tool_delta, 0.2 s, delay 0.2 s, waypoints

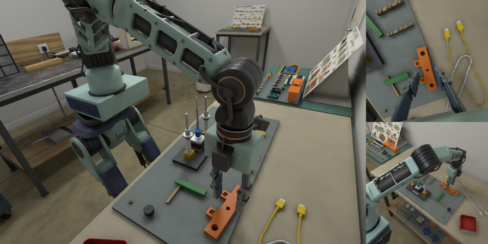R 77 407 309, 0 100 1, 77 1 -64, 46. Base. Camera 475, -4 53 84, 100 7 0

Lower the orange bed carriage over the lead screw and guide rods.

R499501507499500500500 B500500500
